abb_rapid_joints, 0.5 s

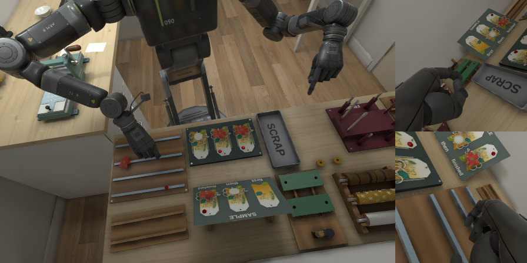R joints 85 67 -118 122 33 -39 60, 399 -241 46, 3 -2 -100, 91 40 2, 30, tips 16 15 107, 16 78 108, 6 43 74, -10 40 66, -22 39 60. L joints 1 37 31 114 74 -85 -33, 391 383 163, 23 -16 -96, -80 54 -28, 0, tips 33 -78 94, 29 -110 122, 6 -40 64, -10 -38 59, -22 -38 55. Torso joints 374. Base. Camera 786 -104 747, -50 6 -86, 28 96 -9
T_ROB_R: MoveAbsJ [85.1,66.8,-117.6,121.8,32.6,-38.8,60.0], vmax, fine, tool0;
T_ROB_R: g_MoveTo 30.5;
T_ROB_R: Set_thumb [16.0,15.2,107.2];
T_ROB_R: Set_index [15.8,78.0,107.8];
T_ROB_R: Set_middle [6.4,43.3,74.0];
T_ROB_R: Set_ring [-10.0,40.1,65.8];
T_ROB_R: Set_little [-21.6,39.2,59.8];
T_ROB_L: MoveAbsJ [0.7,37.4,31.0,114.2,74.4,-85.2,-32.5], vmax, fine, tool0;
T_ROB_L: g_MoveTo 0.0;
T_ROB_L: Set_thumb [32.9,-77.6,94.1];
T_ROB_L: Set_index [29.0,-109.8,121.5];
T_ROB_L: Set_middle [5.7,-39.9,64.1];
T_ROB_L: Set_ring [-9.8,-38.1,58.9];
T_ROB_L: Set_little [-21.9,-37.6,54.8];
Set_torso [374.3];
Set_base [0.0,0.0,0.0];

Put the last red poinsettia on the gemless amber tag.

T_ROB_R: MoveAbsJ [107.7,67.9,-144.7,110.4,80.2,-13.0,1.6], vmax, fine, tool0;
T_ROB_R: Set_thumb [15.9,15.2,107.2];
T_ROB_R: Set_index [15.6,77.9,107.8];
T_ROB_R: Set_middle [6.4,43.2,74.1];
T_ROB_R: Set_ring [-10.1,40.1,65.9];
T_ROB_R: Set_little [-21.4,39.2,59.9];
T_ROB_L: MoveAbsJ [0.6,37.2,31.0,114.2,74.2,-85.0,-32.8], vmax, fine, tool0;
T_ROB_L: Set_index [29.2,-109.4,121.2];
T_ROB_L: Set_middle [5.8,-39.9,64.4];
T_ROB_L: Set_little [-21.7,-37.7,54.9];
Set_torso [376.4];
Set_base [0.1,0.0,0.0];
